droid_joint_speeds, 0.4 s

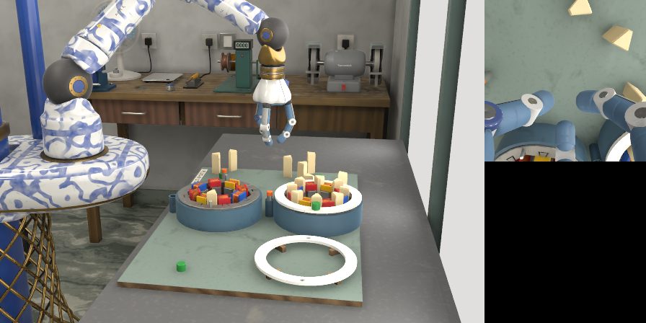R joints -41 44 -58 97 41 63 25, 538 12 139, 0 1 -100, 58 -81 -1, 23, tips 0 -20 147, 17 10 147, -17 9 146. Torso joints 524. Base. Camera 421 -1359 528, 3 95 -31, 100 -4 -1

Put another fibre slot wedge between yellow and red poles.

[-0.02, 0.36, 0.17, -0.45, 0.15, 0.07, 0.49, 0.84, 0.000, 0.000, 0.000, 0.000, 0.000, 0.000, 0.000, 0.000, 0.000, 0.000, 0.000, 0.000, 0.000]
